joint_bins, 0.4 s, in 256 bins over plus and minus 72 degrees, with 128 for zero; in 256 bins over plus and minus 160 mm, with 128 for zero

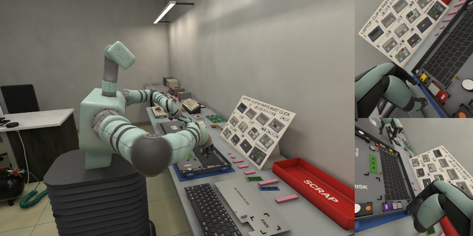R joints 61 92 -56 131 81 -42 35, 464 -217 102, 11 9 -99, 74 66 14, 0, tips 17 37 67, 15 40 105, 5 36 63. L joints 72 64 -64 132 69 -96 108, 476 139 73, 5 0 -100, -99 13 -5, 21, tips 13 -16 104, 12 -62 105, 6 -36 62. Torso joints 180. Base. Camera 172 -907 534, 22 92 -32, 97 -24 -3

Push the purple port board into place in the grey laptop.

109 109 134 132 73 114 179 0 128 128 128 128 128 128 128 128 128 123 164 143 128 155 182 42 66 128 128 128 128 128 128 128 128 129 128 128 128 128
